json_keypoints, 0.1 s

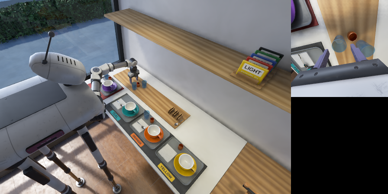R 780 300 128, 0 1 -100, 100 0 0, 68. Base. Camera 87 -672 1123, 46 52 -72, 76 -65 1
{"arm": {"points": [780.2, 298.8, 247.5, 735.9, 299.6, 127.6, 824.2, 299.5, 127.5]}, "base": [0.0, 0.0, 0.000]}

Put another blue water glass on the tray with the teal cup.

{"arm": {"points": [780.1, 298.8, 215.4, 735.7, 299.6, 95.5, 823.9, 299.5, 95.3]}, "base": [0.0, -0.1, 0.000]}
